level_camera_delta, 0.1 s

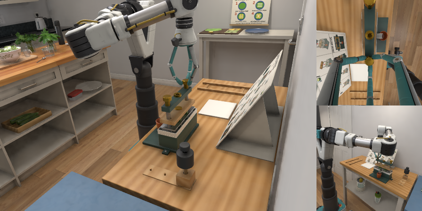R 82 335 863, 0 100 0, -52 0 85, 23, tips 0 -18 198, 17 7 199, -14 12 199. Base. Camera 539, -3 44 89, 100 8 0

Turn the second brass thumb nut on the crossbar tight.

R500499500500527500486t500523492i467488486m524477487 B500500500
